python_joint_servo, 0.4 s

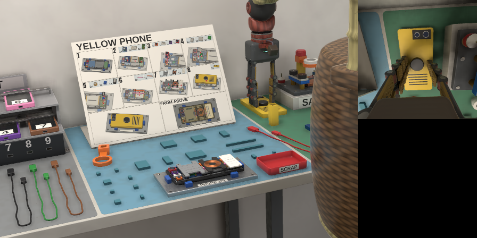R joints 17 74 9 53 1 43 -6, 764 -222 834, 1 0 -100, -21 -98 0, 47. Torso joints 407. Base. Camera -623 825 1386, 83 -45 -33, -50 -87 -7
arm.servo_j([0.297, 1.293, 0.153, 0.931, 0.009, 0.754, -0.096])
arm.gripper.move(0.047)
torso.move(0.407)
base.move(0.000, 0.000, 0.000)

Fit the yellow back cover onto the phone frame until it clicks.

arm.servo_j([0.297, 1.294, 0.153, 0.929, 0.010, 0.755, -0.097])
arm.gripper.move(0.026)
